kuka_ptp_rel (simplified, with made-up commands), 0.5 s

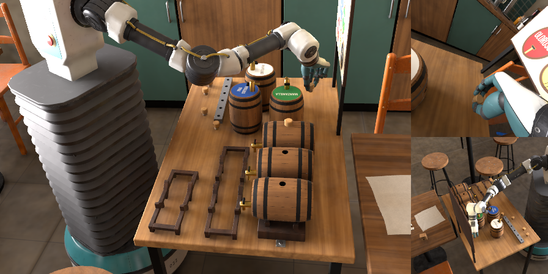R joints 25 58 64 69 -65 -29, 469 -636 100, -2 1 -100, 100 7 -2, 16, tips 15 30 124, 24 59 125, 6 63 125, -10 43 56, -23 42 51. Torso joints 318. Base. Camera -731 -1268 918, 57 55 -60, 64 -76 -10

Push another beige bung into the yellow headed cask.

PTP_REL {A1 5.26, A2 -5.25, A3 -9.73, A4 -4.60, A5 3.18, A6 -4.81}
GRIP(0.6)
SET_thumb({thumb_x -1.0, thumb_y -4.1, thumb_z 1.9})
SET_index({index_x 0.1, index_y 0.0, index_z -0.1})
SET_middle({middle_x -0.2, middle_y 1.6, middle_z 0.8})
